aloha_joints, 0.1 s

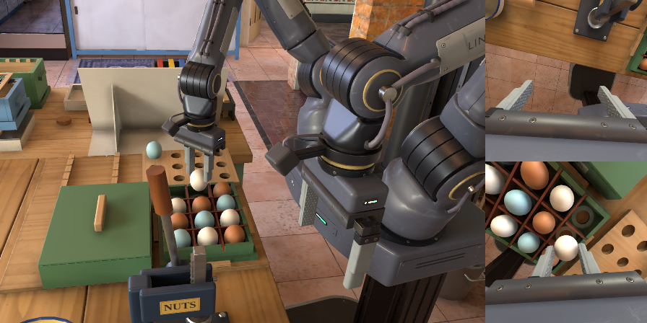R joints 9 33 18 122 -51 40 13, 373 -173 100, 0 0 -100, 60 -80 0, 40. L joints 4 -3 -2 117 -22 65 3, 327 302 269, 0 0 -100, 0 -100 0, 110. Torso joints 526. Base. Camera 593 659 631, -32 -81 -50, -94 33 6
[0.076, -0.048, -0.038, 2.046, -0.387, 1.133, 0.049, 1.00, 0.163, 0.579, 0.320, 2.138, -0.885, 0.698, 0.232, 0.36, 0.526, 0.000, 0.000, 0.000]

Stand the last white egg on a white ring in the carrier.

[0.076, -0.047, -0.038, 2.045, -0.387, 1.133, 0.049, 1.00, 0.157, 0.597, 0.305, 2.139, -0.905, 0.681, 0.247, 0.34, 0.526, 0.000, 0.000, 0.000]
